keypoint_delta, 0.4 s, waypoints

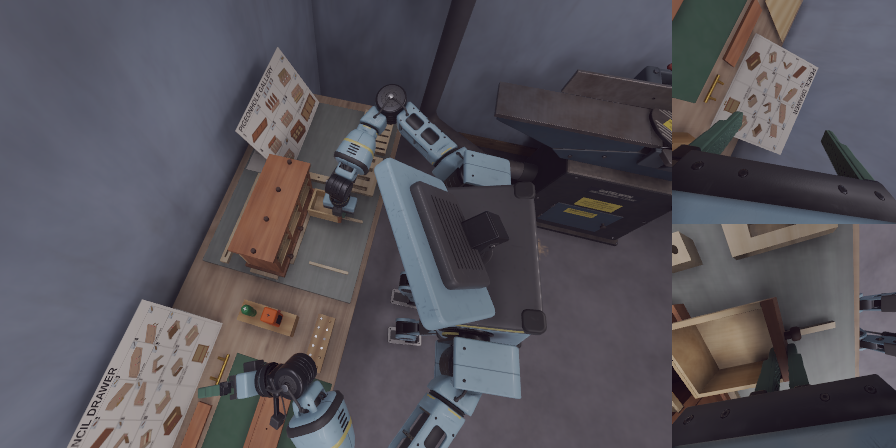R -16 1108 496, 1 100 1, 96 -1 -29, 12. L -289 840 -69, -87 46 -15, -45 -89 -8, 110. Base. Camera 1182, -3 92 38, 100 3 0

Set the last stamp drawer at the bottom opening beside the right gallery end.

R498500498509500497487501503 L501500500499499500499499500 B500500500
